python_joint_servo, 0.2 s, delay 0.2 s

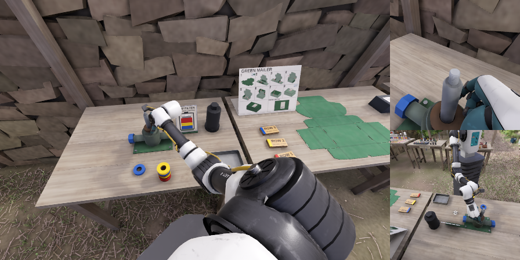R joints 27 15 77 20 -60 32, 624 -310 130, 21 42 -88, 89 -46 0, 47, tips 15 4 125, 15 89 126, 6 44 74, -10 40 66, -22 39 60. Torso joints 415. Head -45 47. Camera 52 -60 737, 47 -48 -74, -71 -70 0
arm.servo_j([0.479, 0.260, 1.345, 0.353, -1.043, 0.565])
arm.gripper.move(0.047)
arm.move_thumb(0.015, 0.004, 0.125)
arm.move_index(0.015, 0.089, 0.126)
arm.move_middle(0.006, 0.044, 0.074)
arm.move_ring(-0.010, 0.040, 0.066)
arm.move_little(-0.022, 0.039, 0.060)
torso.move(0.415)
head.move(-0.791, 0.826)

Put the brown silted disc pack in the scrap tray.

arm.servo_j([0.486, 0.237, 1.331, 0.325, -1.033, 0.569])
arm.move_middle(0.006, 0.044, 0.073)
arm.move_ring(-0.010, 0.041, 0.065)
head.move(-0.789, 0.826)
